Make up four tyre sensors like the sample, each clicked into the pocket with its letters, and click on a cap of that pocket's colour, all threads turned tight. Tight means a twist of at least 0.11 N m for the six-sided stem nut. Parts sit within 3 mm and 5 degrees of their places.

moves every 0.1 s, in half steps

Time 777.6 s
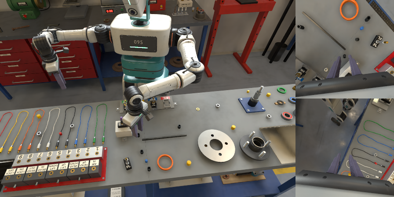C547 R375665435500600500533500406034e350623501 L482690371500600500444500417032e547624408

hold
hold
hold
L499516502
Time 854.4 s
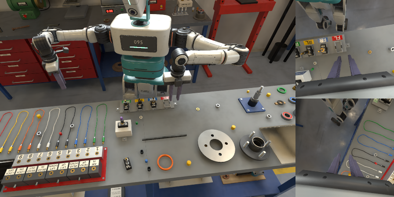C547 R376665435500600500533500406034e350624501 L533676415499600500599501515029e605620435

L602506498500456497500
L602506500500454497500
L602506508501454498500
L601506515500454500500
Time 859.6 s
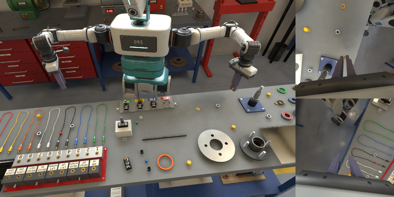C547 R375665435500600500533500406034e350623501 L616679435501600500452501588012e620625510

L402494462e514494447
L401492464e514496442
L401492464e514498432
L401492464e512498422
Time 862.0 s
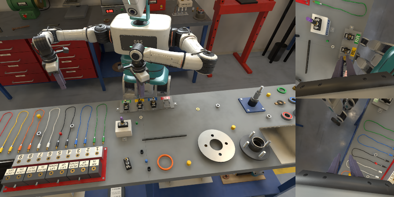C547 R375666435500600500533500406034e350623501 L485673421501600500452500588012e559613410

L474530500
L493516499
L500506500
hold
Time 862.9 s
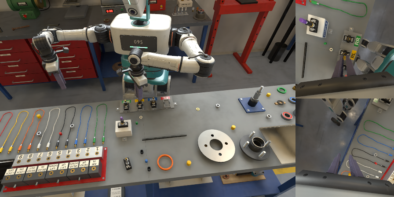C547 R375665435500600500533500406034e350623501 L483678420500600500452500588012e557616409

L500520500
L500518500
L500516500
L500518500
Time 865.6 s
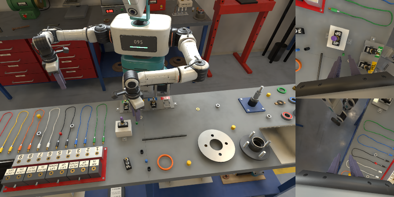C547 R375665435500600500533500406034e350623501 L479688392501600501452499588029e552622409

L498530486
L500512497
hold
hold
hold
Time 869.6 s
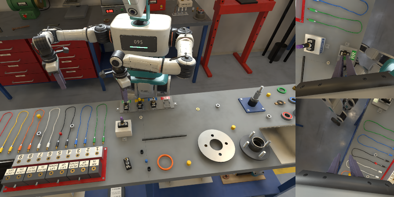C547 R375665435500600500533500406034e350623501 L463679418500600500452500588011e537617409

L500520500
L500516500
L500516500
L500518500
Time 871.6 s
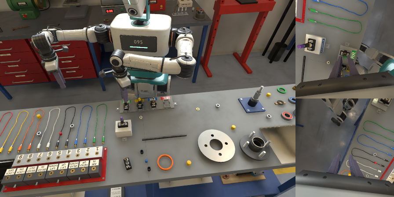C547 R375663435500600500533500406034e350623501 L463677418500600500452500588022e537617409

R500478500 L500464500
R500484500 L500476500
L500488500
hold
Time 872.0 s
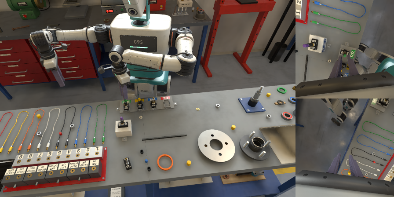C547 R375660435500600500533500406034e350622499 L463672418500600500452500588022e537614410

R500500500
hold
B500500503
B500500510
B500500521
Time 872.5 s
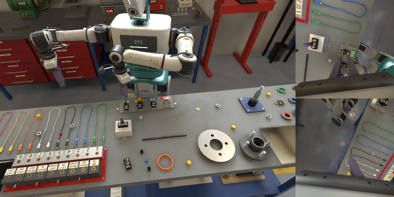C547 R376660434500600500534500406034e350622498 L463672418500600500451500587022e538614410

B500500532
R503500500 B500500543
L501500498 B500500552
R501500498 B500500559
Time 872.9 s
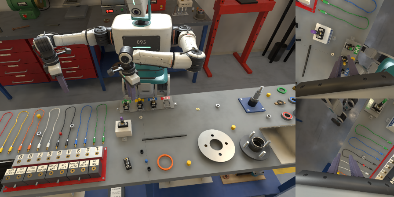C547 R387660420500600500546500411034e353622480 L475672416500600500440500580022e550614417

B500500566
R501500498 B500500571
B500500575
R500500500500498500500 L502500501 B500500577
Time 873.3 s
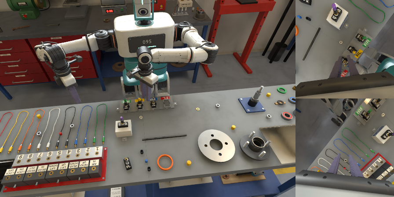C547 R408660400500600500564500423034e362623451 L495672415500600500425500566022e568614432

R500500500 B500500578
R500500500500500500500 B500500576
B500500573
B500500569
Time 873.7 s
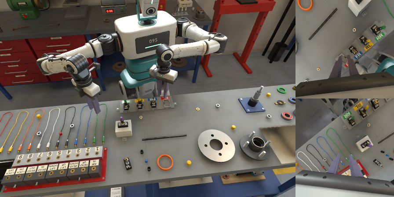C547 R435661384500600500580500441034e378623423 L517672419500600500411500546022e584614453

B500500563
B500500555
L498500499 B500500547
R499500502 B500500537
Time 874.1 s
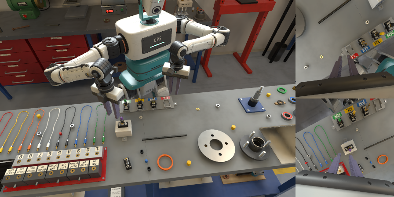C547 R458660377500600500590500455034e395623405 L532672425500600500405500530022e592614470

B500500527
R497500500 B500500516
R496500499 L498500499
hold
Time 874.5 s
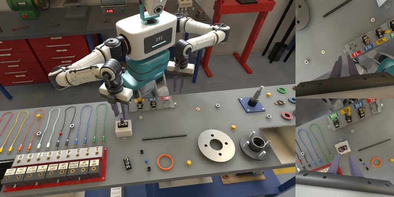C547 R465660375500600500592500461034e400623400 L537672428500600500403500525022e593614476

hold
hold
R503506487500492500500 L519498515
R505510471500482500503 L538496533500500500503
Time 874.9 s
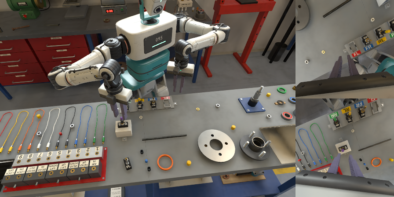C547 R464661374500600500593500462034e400623401 L538672429500600500403500525022e595614477

R510516456500474500500 L558496546
R511520445500470500500 L572496558
R511522439500466500500 L578494563
R511522439497464500500 L577494564
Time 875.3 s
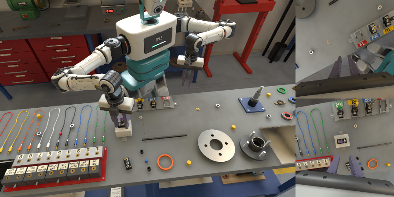C547 R466665363500600501599500484037e405624397 L552671440500600499403500525025e608615491

R511522439497466500500 L577494564503500500500
R511522439500466500503 L578494566
R512522440500464500500 L579494564
R512522440497464500500 L579494564503500500504
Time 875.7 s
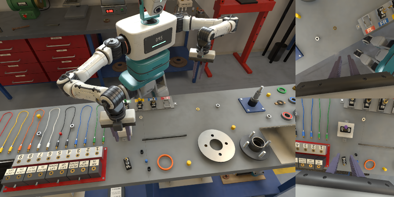C547 R469670349500600501599500511040e412626393 L570670454500600499403500525025e618616511

R511522439497466500500 L578494566
R511522439497466500500 L577494564501500498505
R510524449497470500500 L577494564
R507526462497476500503 L578494566
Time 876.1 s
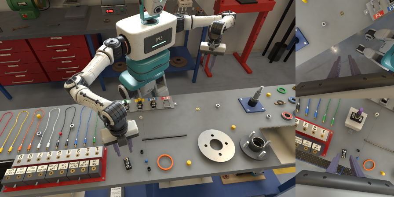C547 R471675337500600501594500535040e421627389 L587668468500600500403500525030e622619533

R505520478498486499500 L579494564
R502512491 L578494563
L577494564
L577494564500500500503
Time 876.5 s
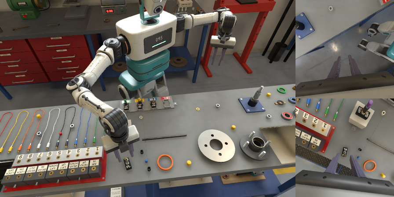C547 R471678334500600500591500541043e422628388 L604667483500600500403500525030e620621553

L578494563
L573494559501500498504
L558494549
L542496534
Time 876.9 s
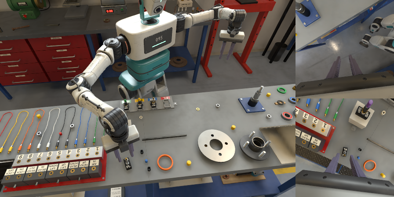C547 R471678334500600500591500541043e422628388 L619666495500600499403500525034e615622567

L525498520
L512500510
hold
hold
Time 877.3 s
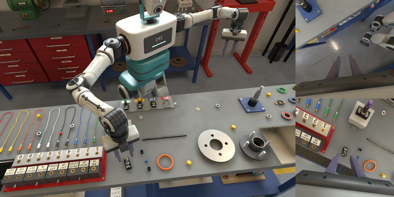C547 R471678334500600500591500541043e422628388 L623665498500600500403500525034e614622569

hold
R500524500
R500550500499502502500e492510504
R497564500499504502500e492514504
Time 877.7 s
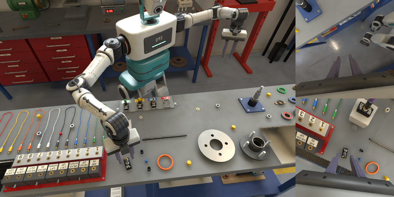C547 R471685334499600500592501540043e421629389 L623665498500600500403500525034e614622569

R498564499500504500500e495516503
R500552500 L500500500
R500532500
R500512500
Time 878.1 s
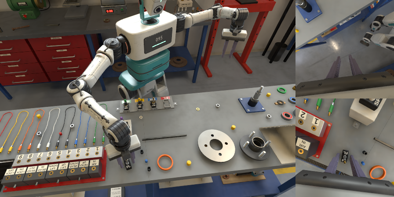C547 R471695334499600500592500539043e421632389 L623665498500600500403500525034e614622569

hold
R500500500
R500500500500500500460
R500500500500500500460
R500500500500500500460
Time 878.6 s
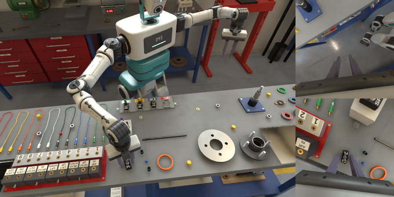C547 R471695334499600500592500539040e420632389 L623665498500600500403500525034e614622569

R500500500500500500472
hold
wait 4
R502476501500502500500
R505454509
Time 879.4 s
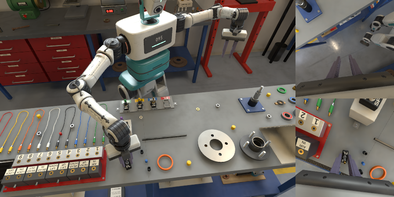C547 R471693334500600500592500538025e420632389 L623665498500600500403500525034e614622569

R521446535498506499500
R533452560500508500500
R542470578502508501500
R548488587503508500500
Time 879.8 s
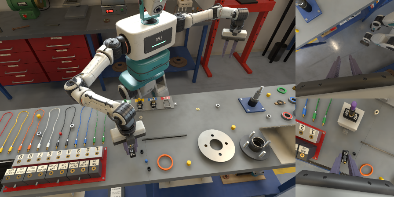C547 R478683346499600499594501534025e418630390 L623665498500600500403500525034e614622569

R551496590503508500500
R551498590501508498500
R550498591501506498500e508498496
R548496590503506500500
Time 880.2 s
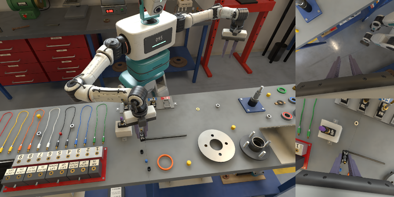C547 R489683366500600499596500528025e419630390 L623665498500600500403500525034e614622569

R551496590503508500500
R551498590503508500500
R549498589503508500500
R549496589501508498500
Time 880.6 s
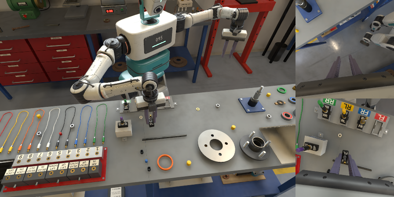C547 R500682385500600499597500522025e427632387 L623665498500600500403500525034e614622569

R551496590500508500500
R552496588500506500500e565488486
R552496588503506500500e564476487
R549496589503508500500e573486492
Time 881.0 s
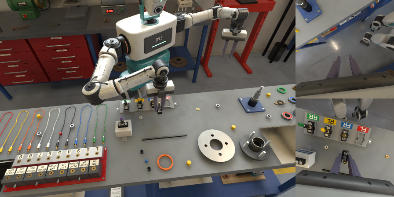C547 R511681405500600499598500517025e441630384 L623665498500600500403500525034e614622569

R549500589501508498500e579494497
R547508585501508498500e578482502
R535524564501506498500e560488505
R523538542501504498500
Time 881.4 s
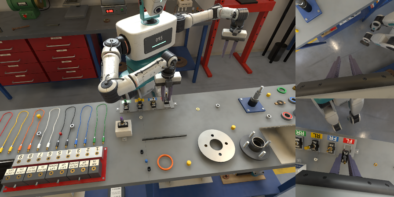C547 R520682421500600499599500512025e458627384 L623665498500600500403500525034e614622569

R512530520
R503516505
hold
hold
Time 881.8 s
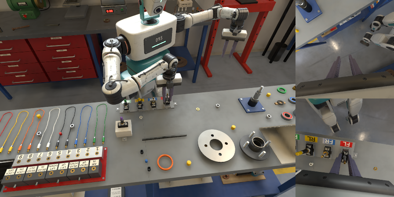C547 R522688425500600500599500511025e460630384 L623665498500600500403500525034e614622569

hold
R500504500509502489500
R502510501516502477500
R500512500512500482500
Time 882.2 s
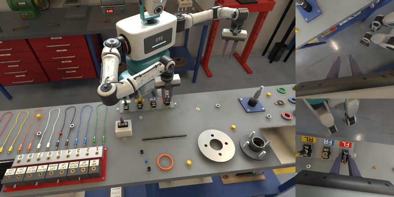C547 R523689425509599506599491510025e452632384 L623665498500600500403500525034e614622569

R498512499
R498508496
R495504493499500502500
R495504493494500508500
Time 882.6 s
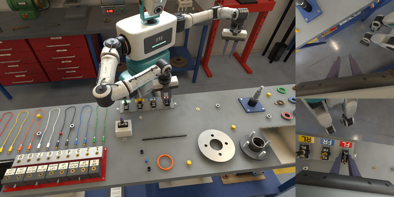C547 R522691424511599508599488510025e449634384 L623665498500600500403500525034e614622569

R499506494489500514500
R501508496489502517500
R500510497490502512500
R500514497494500508500
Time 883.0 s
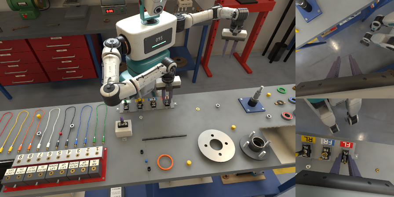C547 R522692425502600501599498510025e458633384 L623665498500600500403500525034e614622569

R501518498
R501518498
R500522497
R500522497
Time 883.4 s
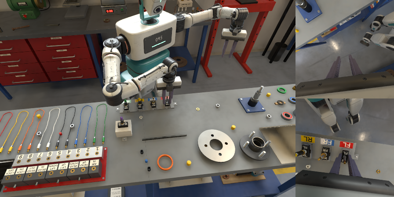C547 R522693425500600500599500511025e459633385 L623665498500600500403500525034e614622569

R500520497
R500514497
R500506497
R500502497
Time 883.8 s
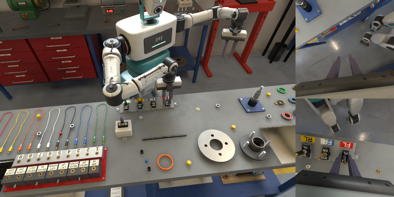C547 R522693425500600500599500511025e459633385 L623665498500600500403500525034e614622569

R500498497
hold
hold
R500500500
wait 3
R500500500500500500511
hold
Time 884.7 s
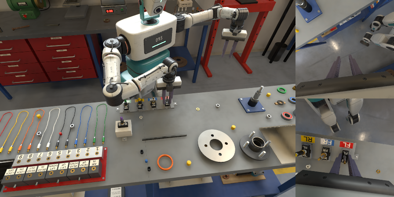C547 R522693425500600500599500511025e459633385 L623665498500600500403500525034e614622569

hold
hold
R500492500
R500468497500498500500
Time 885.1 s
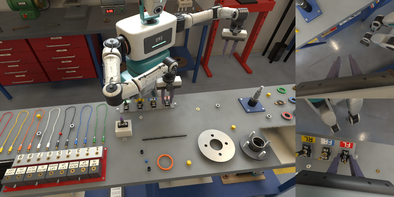C547 R522691425500600500599500511036e459633385 L623665498500600500403500525034e614622569

R500442497500494500500
R497420497500492500500
R485416490500488500500e487436497 Le498500499
R459436475500484500500e450444495
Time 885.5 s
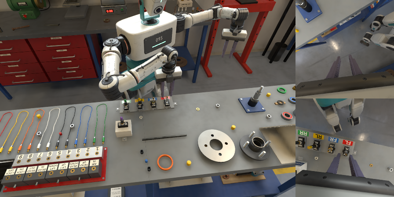C547 R520675423501600500598499518036e458623384 L623665498500600500403500525034e614622569

R435470460500482500500e420476497
R422504450502482501500
R419526448502484501500
R418534449499484502500
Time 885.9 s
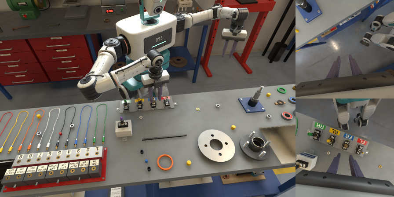C547 R503676412501600500595499531036e437623384 L623665498500600500403500525034e614622569

R419534450499484502500
R422538450499486502500
R430544456499486502500
R450550470499488502500
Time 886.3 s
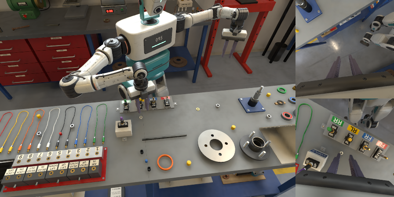C547 R488684403501600500591500540036e414626392 L623665498500600500403500525034e614622569

R471548482
R489530491500496500500
R497514497
R500504500499500502500
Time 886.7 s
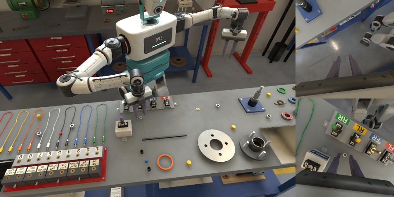C547 R484691401501600500590499544036e409628394 L623665498500600500403500525034e614622569

hold
hold
R503516500
R503532500
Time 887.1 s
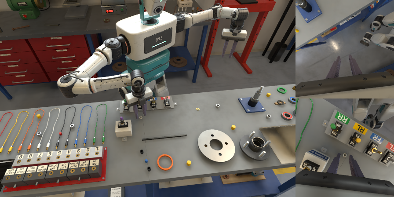C547 R485694401500600500590500544036e410629394 L623665498500600500403500525034e614622569

R502530501
R502520501
R500510500
hold
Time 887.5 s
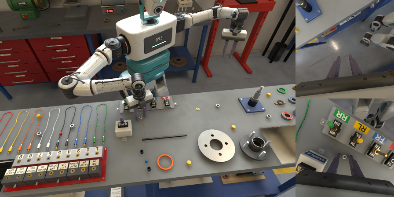C547 R485697401500600500590500544036e410630394 L623665498500600500403500525034e614622569

hold
R500500500501500498464
hold
R500500500500500500500
hold
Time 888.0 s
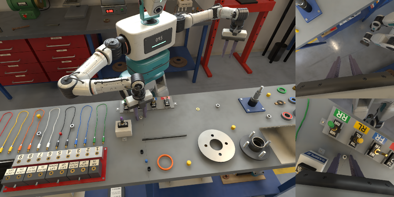C547 R485697401500600500590500544036e410630394 L623665498500600500403500525034e614622569

hold
hold
hold
hold
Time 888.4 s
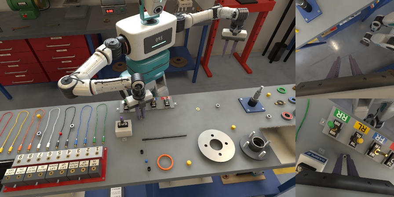C547 R485697401500600500590500544016e410630394 L623665498500600500403500525034e614622569

hold
hold
R500476500
R506450502
R521432512e529478483
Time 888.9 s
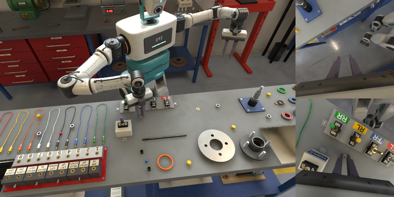C547 R485694401500600500590500544016e410629394 L623665498500600500403500525034e614622569

R541426525
R561438539
R575458550
R583468554
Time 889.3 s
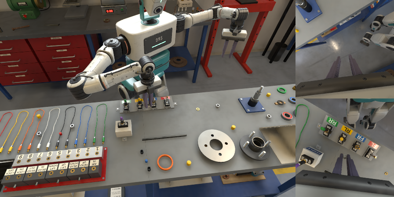C547 R495680407500600500590500544016e427625386 L623665498500600500403500525034e614622569

R585472553
R585474553
R581480552e604478499
R566502543
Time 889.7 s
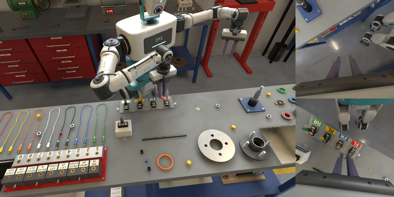C547 R514673419499600500590501544016e453621384 L623665498500600500403500525034e614622569

R547522530
R524524514
R507514503
R500506500
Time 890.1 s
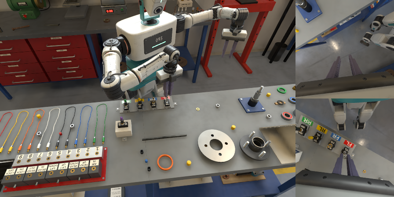C547 R523677424500600500590500544016e460622384 L623665498500600500403500525034e614622569

hold
hold
R500504500
R500510500
